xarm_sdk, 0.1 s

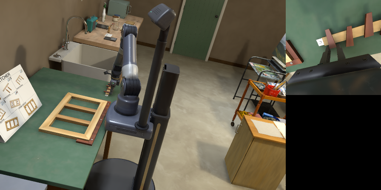R 218 -346 22, 7 0 -100, -1 -100 0, 22. Base. Camera -11 1493 1002, -1 -89 -46, -98 -9 20
arm.set_servo_cartesian([218.1, -345.9, 22.1, -179.9, -4.1, -0.6])
arm.set_gripper_position(173)
base.move(0.0, 0.0, 0.0)

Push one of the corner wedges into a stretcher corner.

arm.set_servo_cartesian([218.3, -346.5, 28.6, -180.0, -4.0, -0.6])
arm.set_gripper_position(0)
base.move(0.1, 0.0, 0.0)
